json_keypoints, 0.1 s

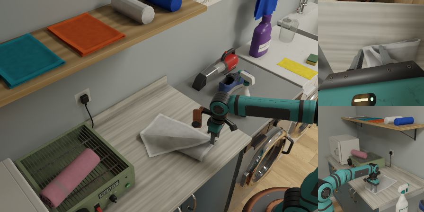R 488 188 36, -1 0 -100, -26 97 0, 45. Camera -61 1075 1151, 54 -51 -67, -69 -73 0
{"arm": {"points": [488.7, 187.8, 155.5, 496.3, 156.7, 35.4, 479.8, 219.3, 35.6]}}

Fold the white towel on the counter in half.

{"arm": {"points": [496.0, 183.0, 186.7, 503.7, 151.8, 66.6, 487.2, 214.4, 66.7]}}
